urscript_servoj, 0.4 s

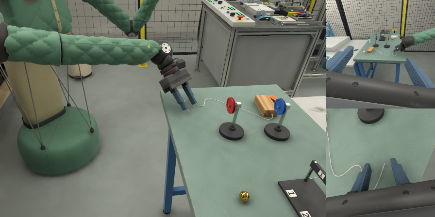R joints 84 22 -98 86 40 -69 -96, 984 -6 27, 70 -8 -71, -12 -99 0, 42. L joints 4 44 33 133 -92 60 -30, 606 454 332, 81 -59 -7, -58 -76 -29, 110. Torso joints 583. Camera 1334 -676 536, -46 67 -58, 81 59 4
servoj([1.4725, 0.3920, -1.7129, 1.4926, 0.6903, -1.1997, -1.6688]) # right
rq_move(158) # right
servoj([0.0647, 0.7629, 0.5821, 2.3148, -1.6074, 1.0415, -0.5247]) # left
rq_move(0) # left
set_torso([0.583])

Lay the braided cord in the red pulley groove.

servoj([1.4621, 0.3891, -1.7165, 1.4868, 0.6796, -1.1929, -1.6628]) # right
